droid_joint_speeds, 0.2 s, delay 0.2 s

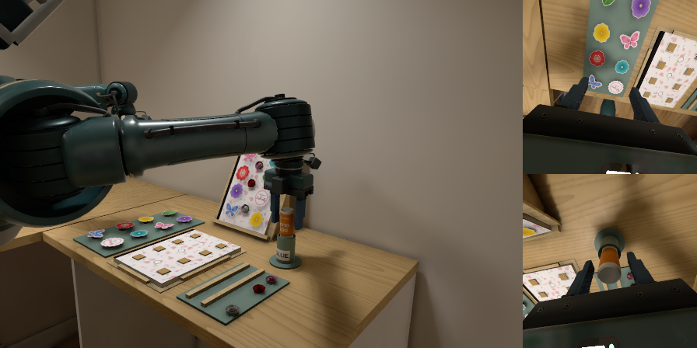R joints 96 34 -105 72 -82 81 -143, 568 -227 102, 1 0 -100, -1 -100 0, 58. L joints 101 51 -91 112 -81 94 -119, 419 205 182, 0 0 -100, -1 -100 0, 72. Torso joints 360. Base. Camera -149 -717 419, 76 61 -23, 63 -78 2

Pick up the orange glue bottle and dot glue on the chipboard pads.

[0.00, 0.00, 0.00, 0.00, 0.00, 0.00, 0.00, 0.77, 0.00, 0.00, 0.00, 0.00, 0.00, 0.00, 0.00, 0.35, 0.000, 0.000, 0.000, 0.00]
